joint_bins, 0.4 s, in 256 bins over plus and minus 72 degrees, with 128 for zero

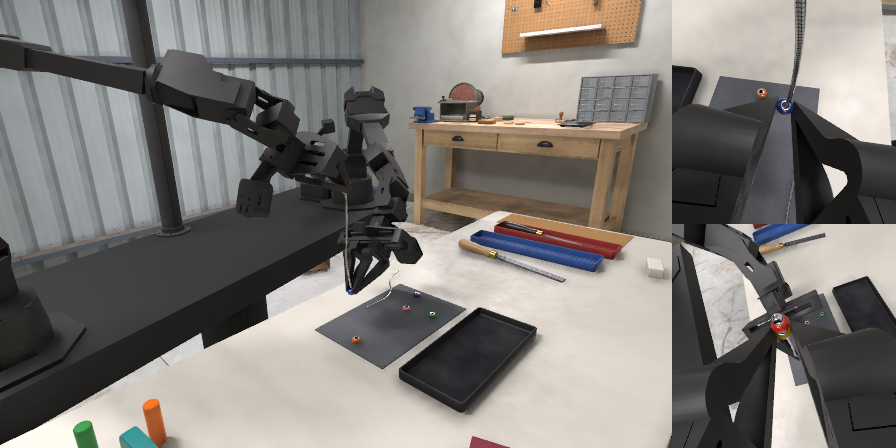R joints 36 8 96 44 44 117, 418 -94 241, 19 73 -66, 97 -26 0, 13. L joints 48 47 66 49 38 88, 426 -77 68, 3 -74 -68, -95 19 -25, 13. Camera 777 -601 389, -56 77 -31, 81 58 -4

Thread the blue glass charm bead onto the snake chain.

128 128 128 128 128 128 11 128 126 128 125 129 130 10
